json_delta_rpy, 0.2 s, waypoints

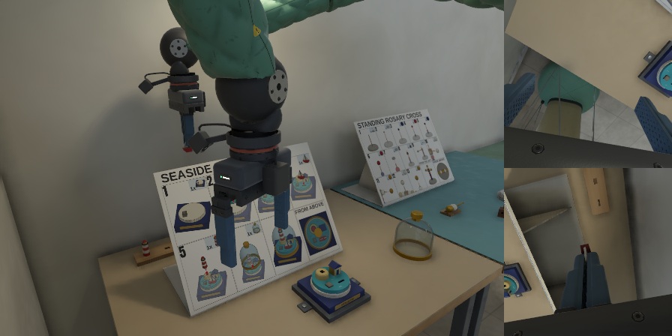R 863 -232 305, 1 0 -100, 94 -34 1, 1. L 512 -48 249, 0 0 -100, 0 -100 0, 110. Camera 254 270 490, 60 -73 -32, -78 -63 -4

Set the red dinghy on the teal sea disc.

{"right": {"position": {"x": -55.4, "y": -7.7, "z": 32.4}, "rotation": {"roll": 0.0, "pitch": 0.3, "yaw": -0.1}, "grip": 0.00}, "left": {"position": {"x": -0.6, "y": -0.2, "z": 0.3}, "rotation": {"roll": 0.0, "pitch": -0.1, "yaw": 0.0}}}
